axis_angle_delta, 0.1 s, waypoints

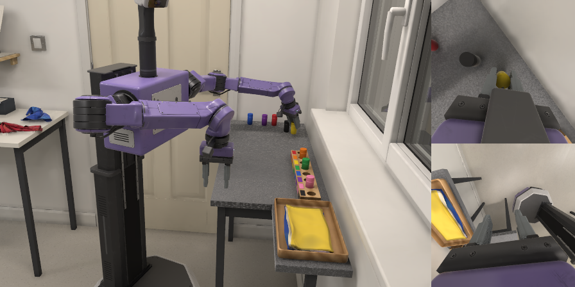R 445 -239 972, 0 0 -100, -94 -33 0, 50. L 423 746 866, 20 39 -90, 88 -47 0, 29. Base. Camera 909 -1235 1515, -40 85 -36, 90 43 2

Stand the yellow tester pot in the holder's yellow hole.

right position: 0.1 0.0 0.0; rotation: 0.36 -0.92 0.13 0.6
left position: -0.4 -5.2 3.1; rotation: 0.00 0.08 -1.00 6.5; gripper: 2.6
base: 0.0 0.0 0.0
